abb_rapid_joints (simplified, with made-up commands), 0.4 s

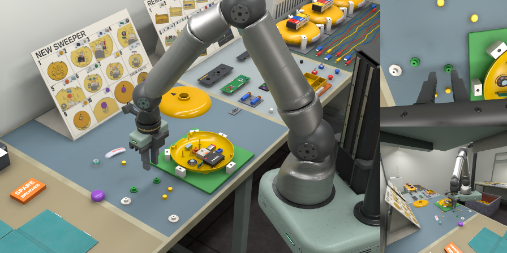R joints 40 24 4 121 -4 35 28, 383 -256 70, -1 0 -100, -88 -48 1, 23. Torso joints 486. Base. Camera 764 989 1112, -30 -76 -58, -93 37 0
MoveAbsJ [40.3,24.5,4.3,120.6,-3.7,35.3,28.1], v10, fine, tool0;
g_MoveTo 23.0;
Set_torso [486.1];
Set_base [0.0,0.0,0.0];

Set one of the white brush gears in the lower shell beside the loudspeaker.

MoveAbsJ [30.8,29.7,5.8,112.2,-4.7,38.5,39.4], v300, fine, tool0;
